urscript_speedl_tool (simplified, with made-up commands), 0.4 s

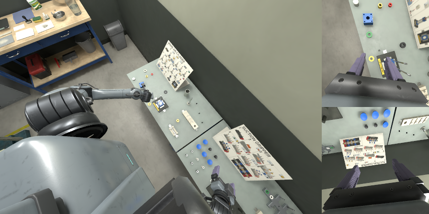R 341 671 -172, 56 71 42, -60 0 80, 94. L -114 867 398, -5 90 44, 99 0 12, 56. Base. Head 53 71. Camera 1065, 0 95 32, 100 0 0

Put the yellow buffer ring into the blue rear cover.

right: speedl(in_tool([0.000, 0.000, 0.000, 0.00, 0.00, 0.00]), a=5)
right: rq_move(0)
left: speedl(in_tool([0.000, 0.000, 0.000, 0.00, 0.00, 0.00]), a=5)
left: rq_move(104)
set_base([-0.123, 0.127, -0.149])
set_head([0.00, 0.00])
